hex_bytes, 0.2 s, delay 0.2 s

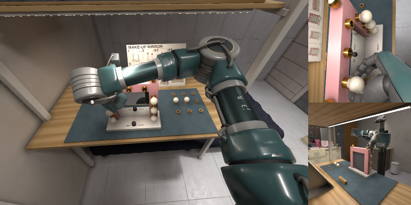R -173 344 392, -50 48 72, 71 71 2, 31, tips 16 20 125, 24 65 125, 6 66 125, -10 43 56, -22 42 51. Base. Head -17 45. Camera 591, 0 71 71, 100 0 0

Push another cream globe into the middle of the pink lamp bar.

7D485A6FD7FF80F8795CC7F97C98007F586580180087180D8017EE82F8057EE82E800800800800800
